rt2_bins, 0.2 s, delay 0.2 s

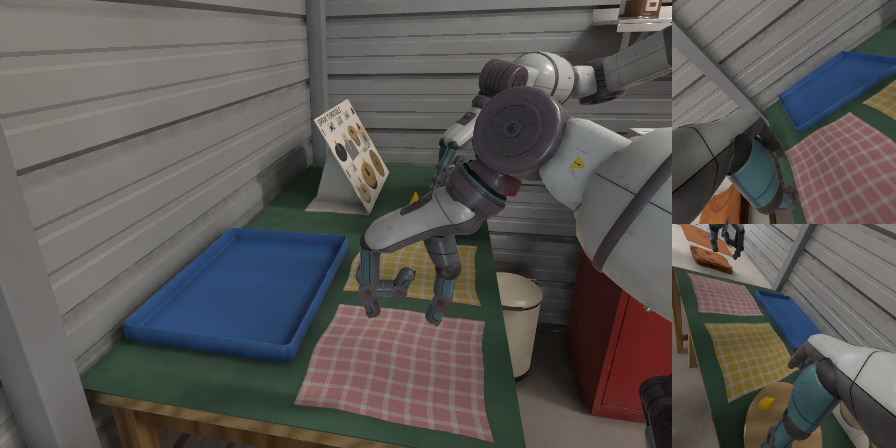R 565 -215 963, -1 0 -100, 81 58 -1, 84, tips 21 -14 152, 22 129 153, 8 53 95. L 637 360 973, 0 1 -100, -100 0 0, 35, tips 22 -20 153, 21 -96 155, 9 -55 93. Base. Camera 594 848 1290, 23 -89 -38, -97 -24 -3

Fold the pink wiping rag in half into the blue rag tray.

0 135 148 127 128 128 119 120 128 134 128 128 122 128 128 128 128 129 129 123 128 128 128 180 128 128 128 128 128 128 128 128 128 128 128 128
